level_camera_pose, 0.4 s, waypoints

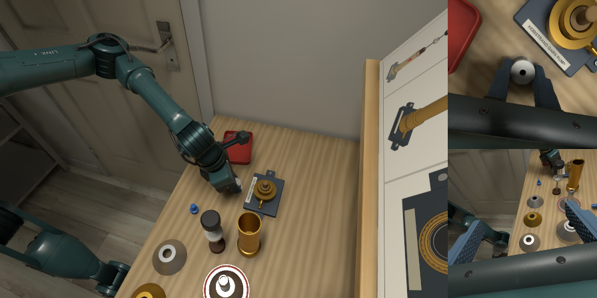R -235 310 -110, 10 41 91, 99 -4 -9, 110. L -14 572 359, 34 94 7, 21 0 -98, 29. Base. Camera 591, -6 77 64, 100 7 0
R441577222510541591599496491110 L497643340534594507521500402029 B500500500

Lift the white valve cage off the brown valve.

R441578222 L497643340534594507521500402044
